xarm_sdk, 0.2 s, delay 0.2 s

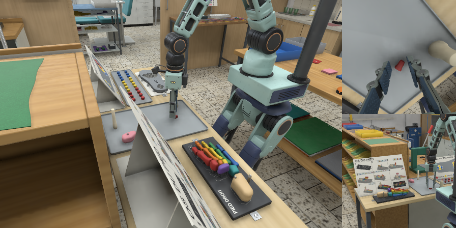R 439 -3 899, 0 0 -100, -52 -85 0, 37. Base. Camera 764 697 1389, -34 -76 -55, -92 39 3
arm.set_servo_cartesian([438.7, -2.5, 899.3, 179.8, 0.1, -31.3])
arm.set_gripper_position(228)
base.move(0.0, 0.0, 0.0)

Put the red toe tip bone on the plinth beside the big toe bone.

arm.set_servo_cartesian([439.1, -2.6, 888.4, 179.8, 0.1, -31.3])
base.move(0.1, 0.1, 0.0)
